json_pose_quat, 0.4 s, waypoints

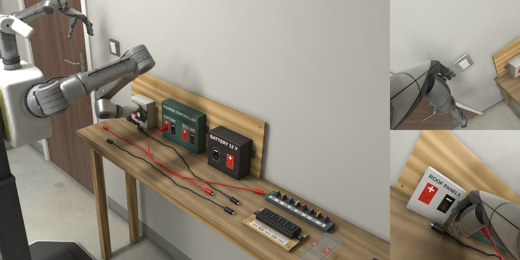R 598 -61 918, 49 -3 -87, 86 -14 49, 14, tips 16 35 134, 25 66 136, 7 66 135, -11 44 71. L 552 353 1277, 0 0 -100, -100 0 0, 104, tips 9 10 133, 25 -112 135, 6 -113 135, -11 -113 131. Base. Camera -543 -1644 1859, 62 64 -45, 73 -69 1
{"right": {"position": [0.598, -0.061, 0.918], "rotation": [0.177, 0.731, 0.633, 0.184], "gripper": 0.014, "thumb": [0.016, 0.035, 0.134], "index": [0.025, 0.066, 0.136], "middle": [0.007, 0.066, 0.135], "ring": [-0.011, 0.044, 0.071]}, "left": {"position": [0.552, 0.353, 1.277], "rotation": [0.001, 0.707, -0.707, -0.001], "gripper": 0.104, "thumb": [0.009, 0.010, 0.133], "index": [0.025, -0.112, 0.135], "middle": [0.006, -0.113, 0.135], "ring": [-0.011, -0.113, 0.131]}, "base": [0.000, 0.000, 0.000]}

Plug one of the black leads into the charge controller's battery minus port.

{"right": {"position": [0.601, -0.045, 0.891], "rotation": [0.167, 0.734, 0.634, 0.177], "index": [0.026, 0.066, 0.135], "middle": [0.007, 0.067, 0.135], "ring": [-0.010, 0.044, 0.071]}}
